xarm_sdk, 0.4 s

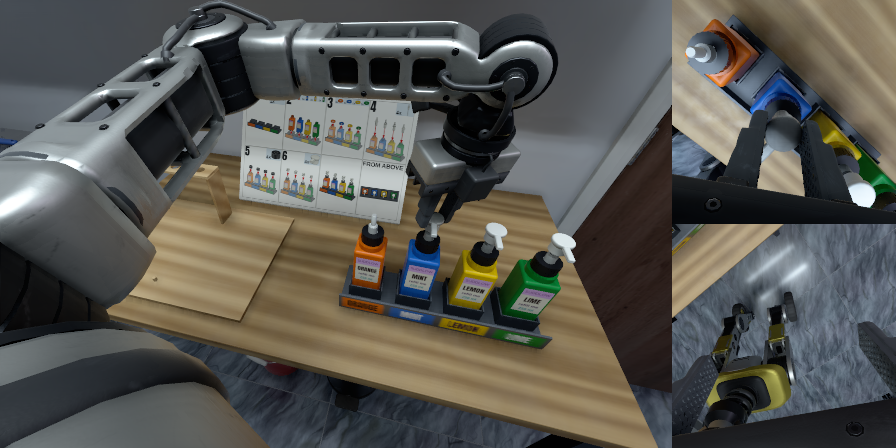R 310 -211 445, 0 0 -100, 0 -100 0, 110. L 447 130 201, 11 14 -98, 80 -60 0, 26. Base. Head 37 42. Camera 107 50 473, 59 45 -67, 60 -80 0
right.set_servo_cartesian([309.7, -211.2, 444.6, -180.0, 0.0, 0.0])
right.set_gripper_position(850)
left.set_servo_cartesian([447.3, 129.5, 201.2, -179.9, -10.4, 52.9])
left.set_gripper_position(203)
base.move(0.0, 0.0, 0.0)
head.move(37.0, 42.1)

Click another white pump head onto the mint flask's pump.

right.set_servo_cartesian([309.7, -211.2, 444.4, -180.0, 0.0, 0.0])
left.set_servo_cartesian([447.2, 129.4, 197.6, -179.9, -10.4, 52.9])
left.set_gripper_position(327)
base.move(-0.2, 0.0, 0.0)
head.move(36.8, 42.0)
